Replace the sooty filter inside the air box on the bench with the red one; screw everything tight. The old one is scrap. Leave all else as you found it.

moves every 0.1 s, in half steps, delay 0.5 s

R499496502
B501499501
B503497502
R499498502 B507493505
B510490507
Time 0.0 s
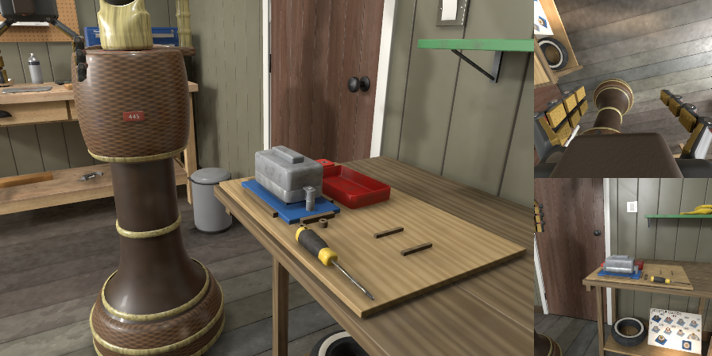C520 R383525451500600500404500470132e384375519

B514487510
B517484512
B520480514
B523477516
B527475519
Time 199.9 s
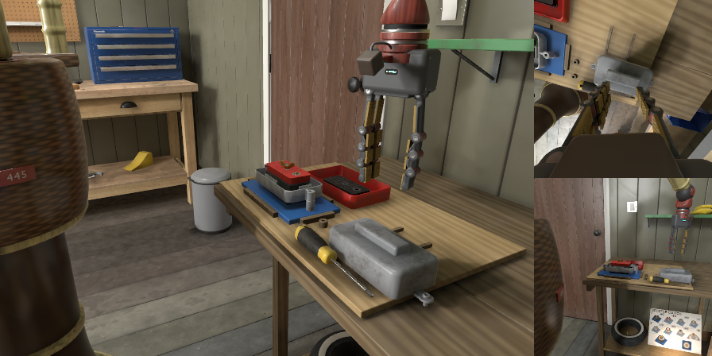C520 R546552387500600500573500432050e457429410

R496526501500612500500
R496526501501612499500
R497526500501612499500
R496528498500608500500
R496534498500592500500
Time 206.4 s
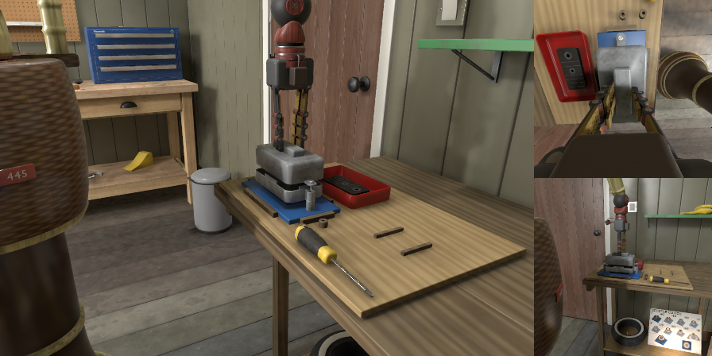C520 R511559459500600500411500455031e443409448

R500496503
R498496507
R495494507
R493494504
R489494502
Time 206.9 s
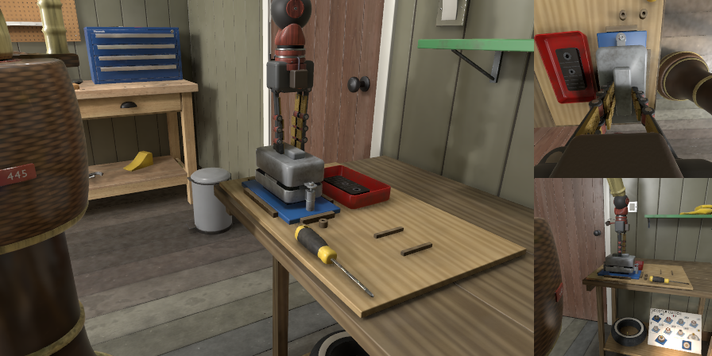C520 R512560458500600500411500454031e444410448

R489496499
R492494497
R496494493
R500494492
R503494495
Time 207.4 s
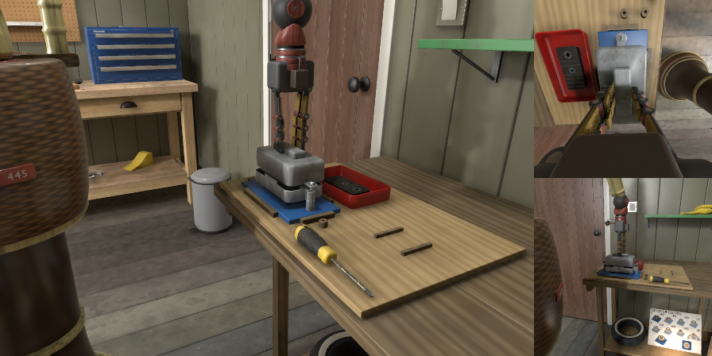C520 R512560459500600500411500454031e444410448

R504494499
hold
R496496504
R494496505
R494498503
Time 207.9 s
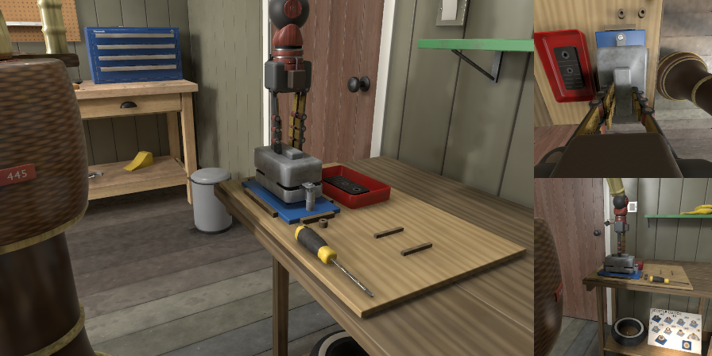C520 R511560458500600500411500454031e443409448

R497500500
R497502500
R497502500
R497502500
R497502500
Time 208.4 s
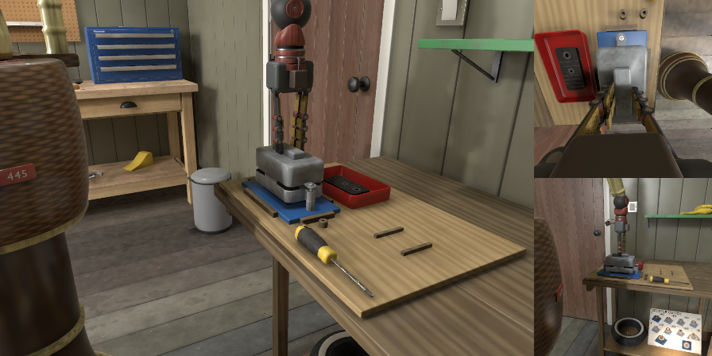C520 R511560459500600500411500454031e443410448

R497502500
hold
hold
hold
hold
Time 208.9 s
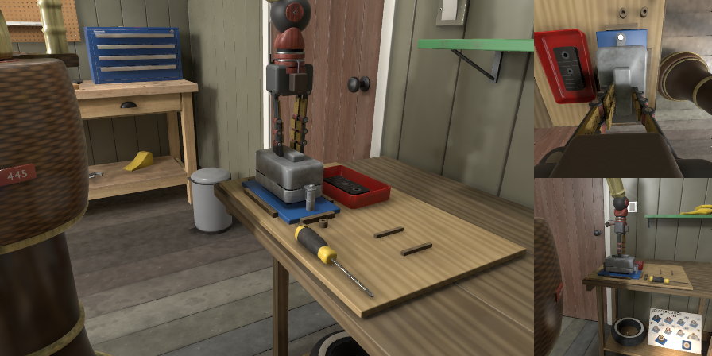C520 R511562459500600500411500454031e444411448

R497496500500500500500
hold
hold
hold
hold
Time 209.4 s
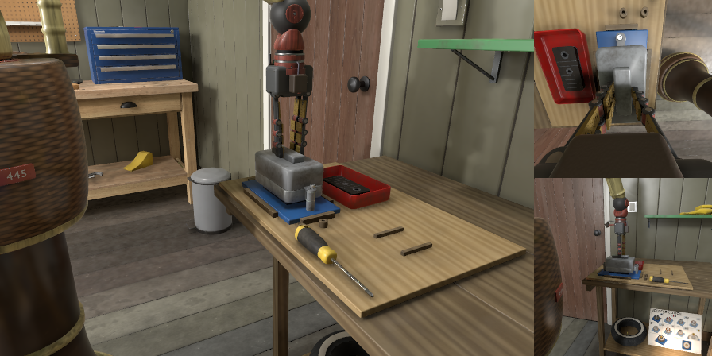C520 R511562459500600500412500453032e444411448

R497494500500500500500
hold
hold
hold
R496496498500500500525
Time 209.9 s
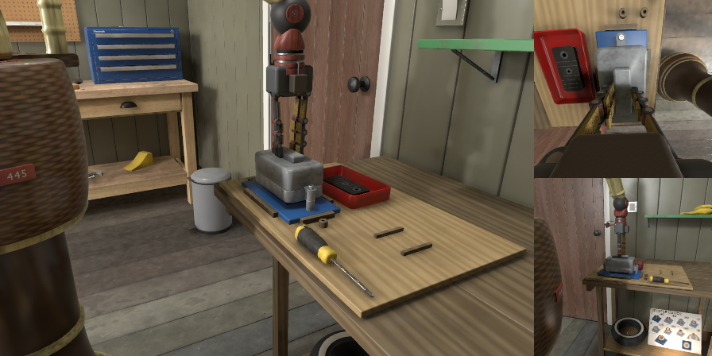C520 R511562459500600500412499453031e444411448

R497496500
hold
hold
hold
hold
hold
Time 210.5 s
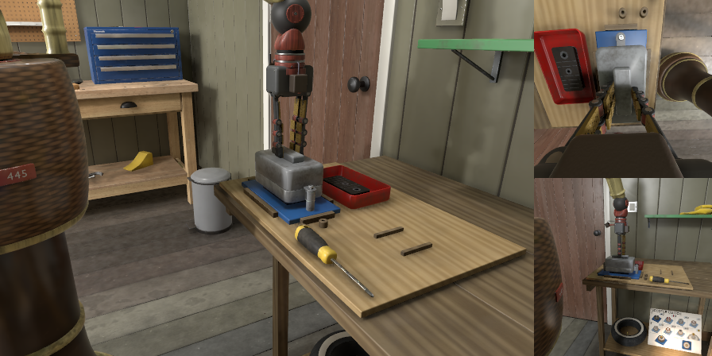C520 R511562459499600499411499453031e444411448

hold
hold
hold
R497466500500500497500
R499438493502500496500
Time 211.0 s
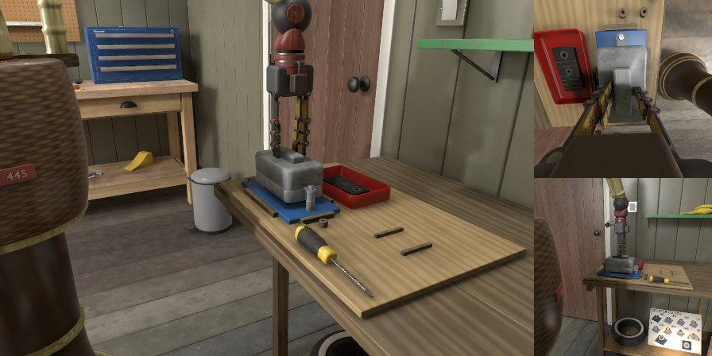C520 R511562459499600500411499453048e445411448

R504434459
R507456421
R517480396501502501500
R520498388
R518506385
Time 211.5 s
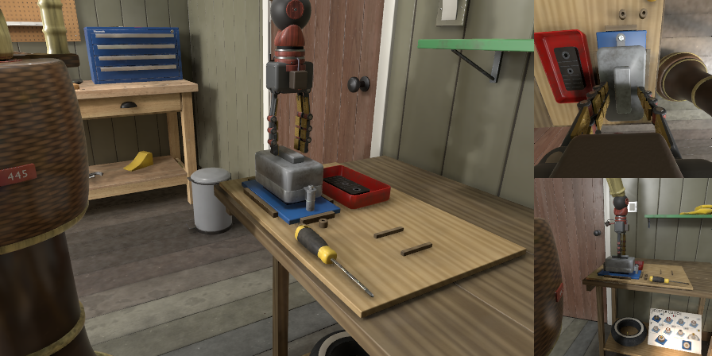C520 R512558459500600500411500453056e443410448

R518506388
R512518393
R504536402
R500552422
R496558445
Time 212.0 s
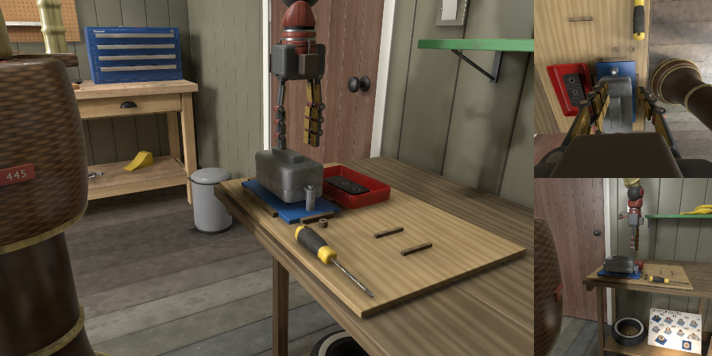C520 R515552435500600501411501454056e442405436

R494554463
R494540473
R495520486
R495504494499502499500
hold
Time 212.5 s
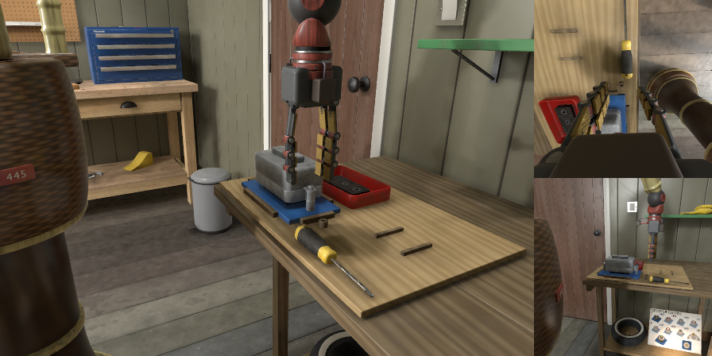C520 R518561409500600501411501454056e446412421

hold
R506522489
R513548478
R511566477
R508562482499498499500
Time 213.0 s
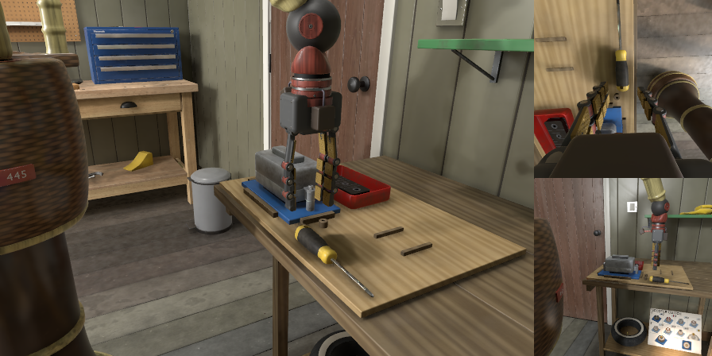C520 R517569404500600501411501455056e449419417

R500550492
R497536500499500499500
R497518503
hold
hold
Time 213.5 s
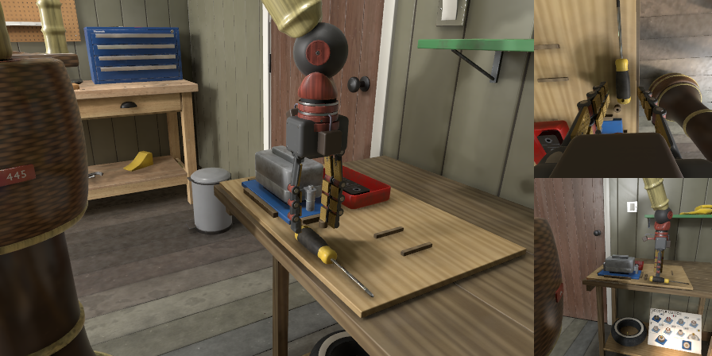C520 R520580400500600501411500455056e453428414

hold
R497496500500500500472
hold
hold
hold
hold
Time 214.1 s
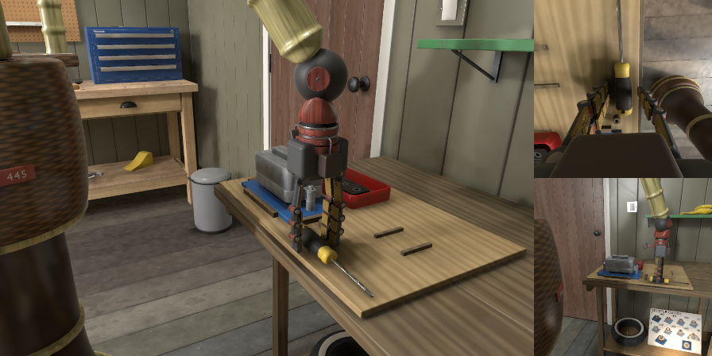C520 R520587400500600500411500455056e455435414

hold
hold
hold
hold
hold
hold
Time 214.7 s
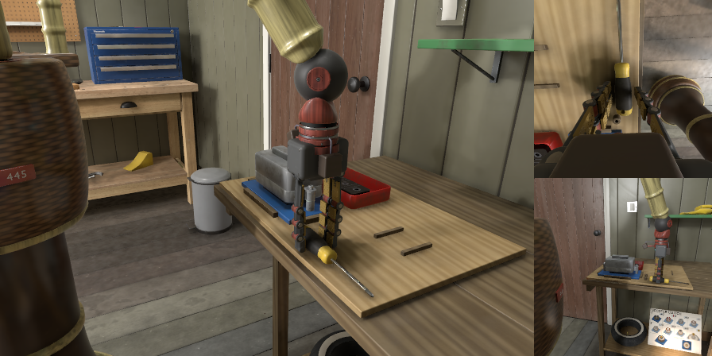C520 R520587400500600500411500455041e455435414

hold
R494464500500496500500
R490432501501490501500
R464418505505476506500
R428428513510460515500
R404442516516448521500
R394452517517444525500
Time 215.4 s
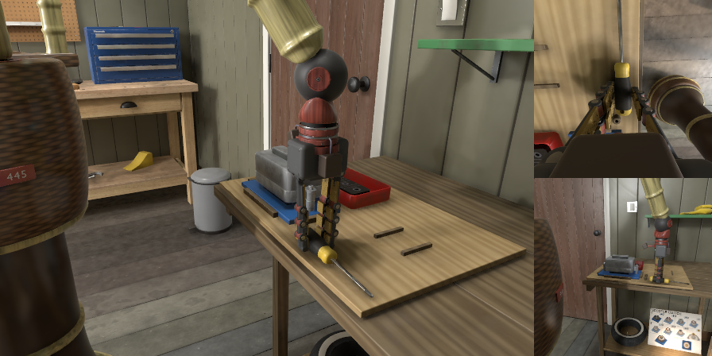C520 R520587400500600500411500455033e455435414

R387460518518442527500
R387460521518440527500
R393460531518438527500
R404464540515436529500
R426472550508436533500
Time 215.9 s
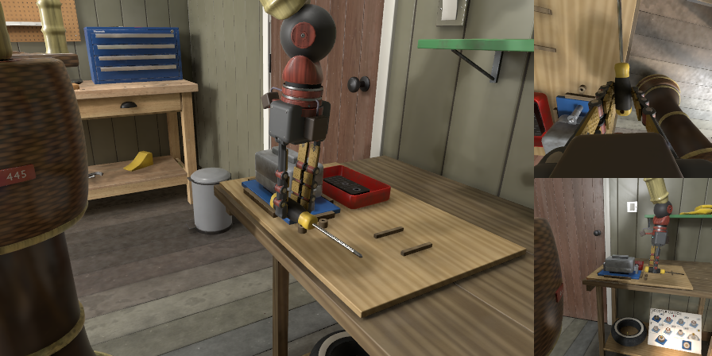C520 R507570402491599506427497432033e448419413

R450478558501436537500
R467484565496436538500
R475488568497440535500
R483494559497448530500
R490502546496458522500
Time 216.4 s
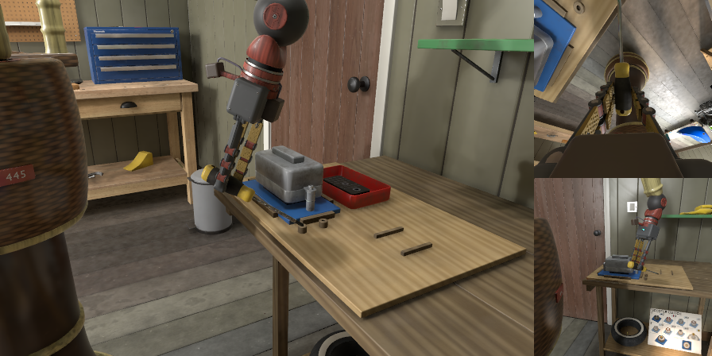C520 R480561410464593508475499403033e444411417

R501512531498470515500
R512518522498480507500
R516504515503490495500
R520484514510498481500
R522474513513502475500
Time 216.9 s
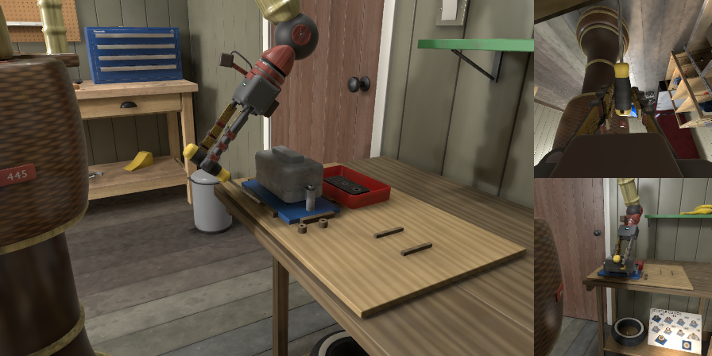C520 R471557426439576479531499405033e451419438

R522476513514500474500
R523478514513500475500
R527478516513500475500
R527480516514500477500
R525482513514500477500
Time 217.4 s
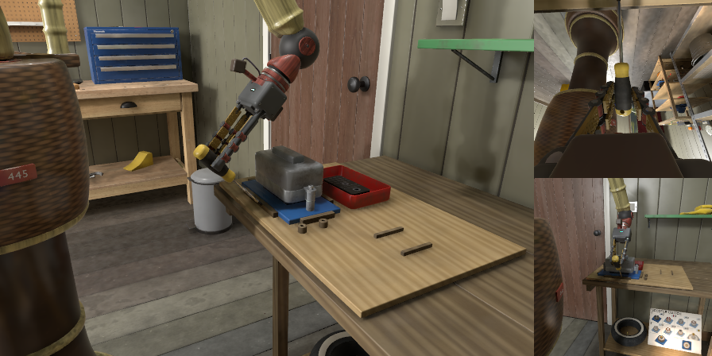C520 R475559432442576469546500411033e452421446

R522482513511500477500
R522482513511500477500
R523484514513500475500
R523488514513500475500
R522490513513500475500
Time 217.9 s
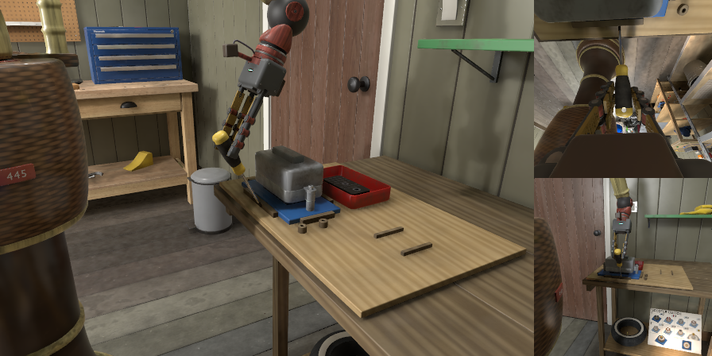C520 R482554436461590479546500411032e444409444

R525492513514502477500
R526494514513500478500
R523496514511500479500
R512498508508500485500
hold
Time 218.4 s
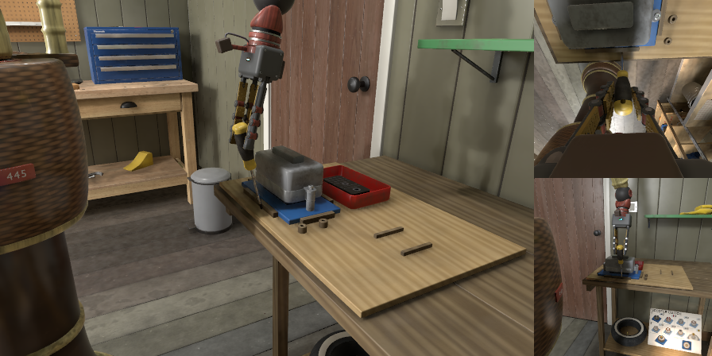C520 R489551440481598490546500411032e437400441

hold
hold
R493462498499472499490
R489428502499440499500
R480408520500416500500
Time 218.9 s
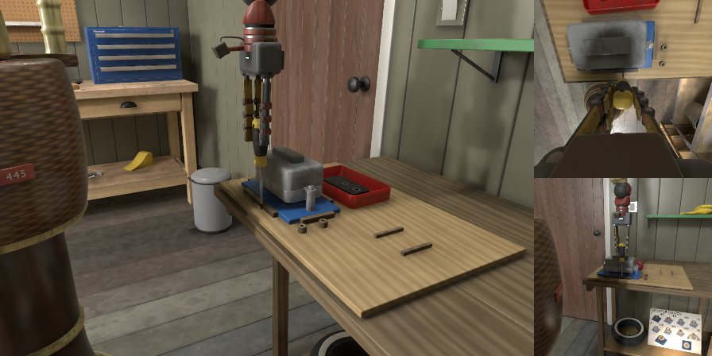C520 R496550443499600500546500411032e433396439

R472412544499402501500
R469428576499398501500
R465448601499398501500
R464460613500398500500
R471462609501396501500
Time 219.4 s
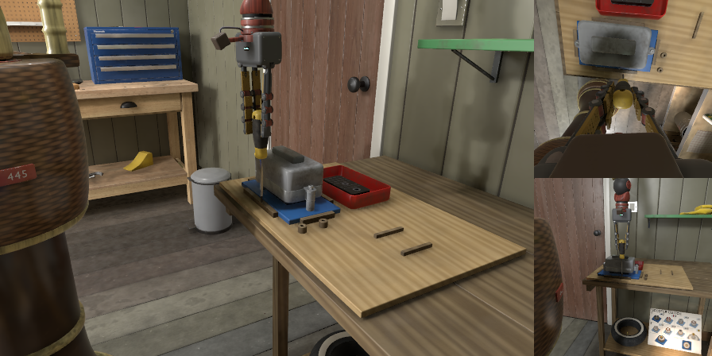C520 R495543443501600500564500423031e428391439

R505468590501396501500
R541476570501398501500
R561500547501406501500
R558520529503416500500
R532534515501436499500
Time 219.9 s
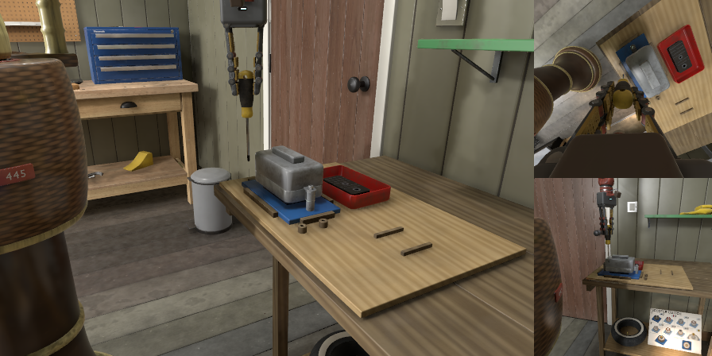C520 R487527464501600499600499505031e416381448

R507534505502456496500
R492520500500476497500
hold
hold
hold
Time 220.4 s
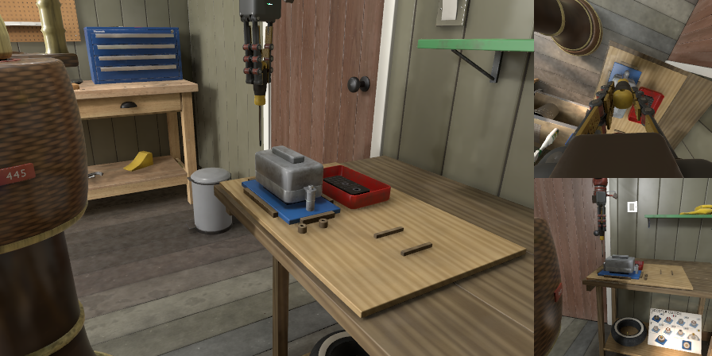C520 R497525481499600499558501581031e422386456

hold
hold
R497498500
hold
hold
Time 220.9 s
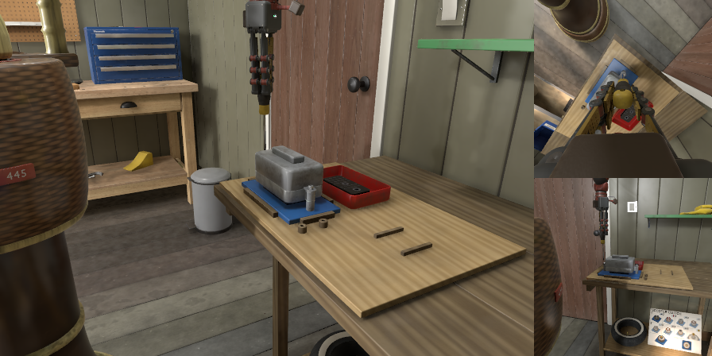C520 R498530482500600500540500592031e424389457

hold
R502500496
R507506493
R506510495
R501510499
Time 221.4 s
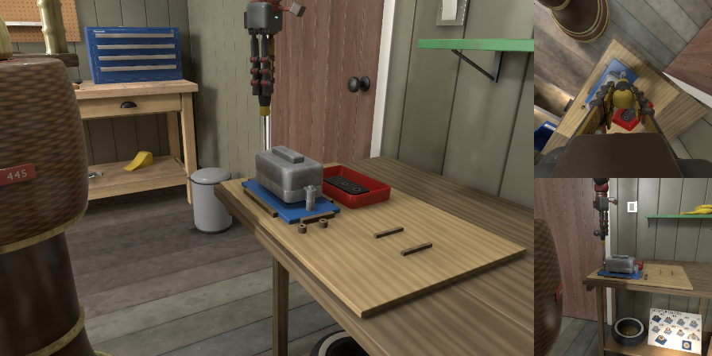C520 R498531482500600500540500592031e425389457

R496510501
R494508500
R494510500501500499500
hold
hold
R497502500
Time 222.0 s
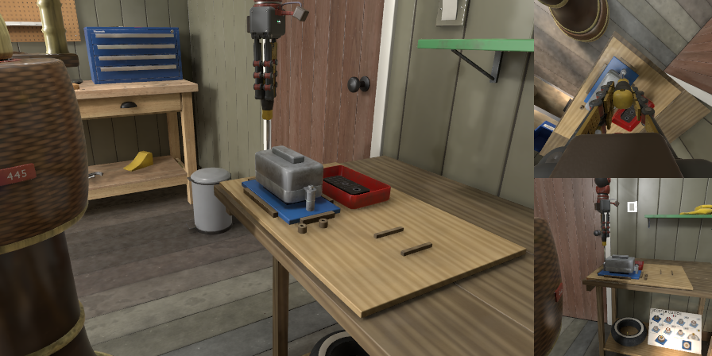C520 R500533481500600500540500592031e427391457

R494492500
R494486500
R494482500
R494484500
hold
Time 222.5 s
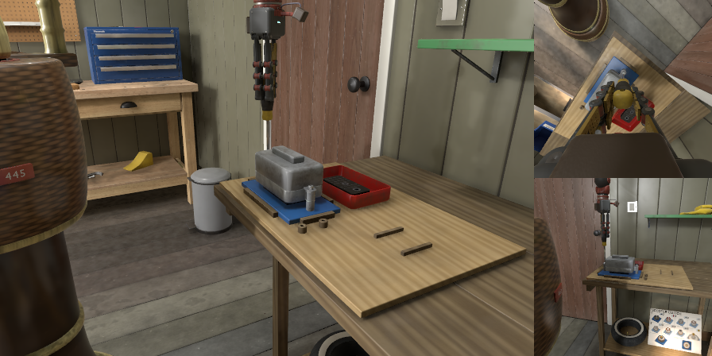C520 R500533481500600499540501592031e427391457

hold
hold
R497500500
R496502501
R496504501
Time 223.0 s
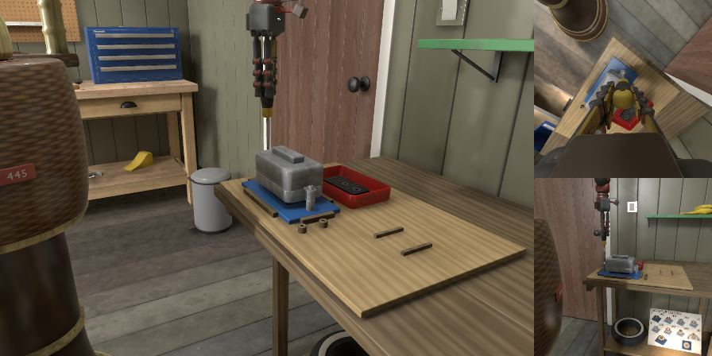C520 R500531481500600500540500592031e426390457

R497506500
R497510500
R497512500
R497506500500500500500
hold
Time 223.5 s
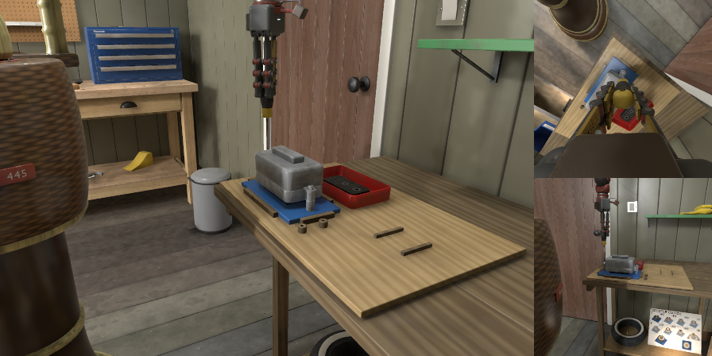C520 R500532481500600500540500592031e426390457

hold
R496506498500548500500
R496504498500598500500
R493504498500616500500
R493504498499618499500
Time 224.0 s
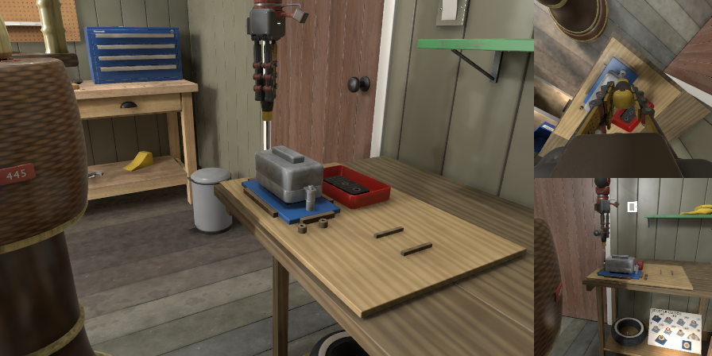C520 R500534481500600500540500592031e427391458

R494504500499618499500
R494504500501618499500
R494504500501620499500
R494504500500620497500
R494504500499618499500
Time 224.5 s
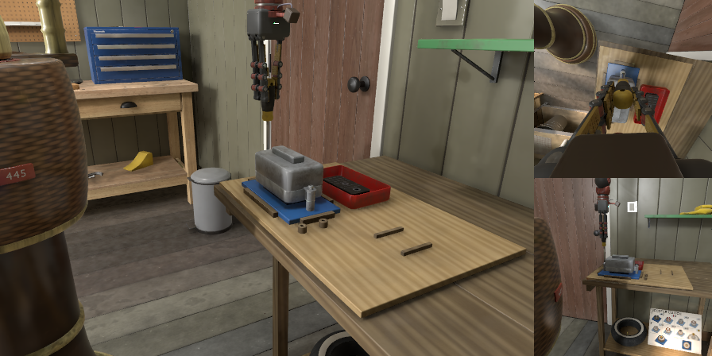C520 R500534481499600500583501556031e428392457

R496504498499618499500
R496504498500620497500
R496504498500620497500
R496504498499618499500
R497504500499618499500
